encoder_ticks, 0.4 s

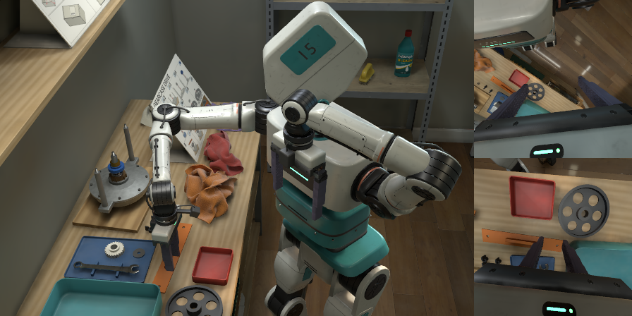R joints 93 39 -99 98 91 -82 109, 474 -172 108, 1 0 -100, 75 66 1, 48. L joints 155 37 -104 108 -33 101 -110, 271 139 447, 0 0 -100, 0 100 0, 128. Torso joints 394. Base. Camera 951 866 1330, -46 -65 -61, -80 60 -4
3101,2488,919,3169,3078,1118,3283,48,3816,2464,868,3273,1676,3193,799,128,394,0,0,2048

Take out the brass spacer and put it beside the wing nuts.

3162,2663,912,3217,3114,1074,3153,48,3820,2459,871,3258,1680,3204,796,128,387,0,0,2048
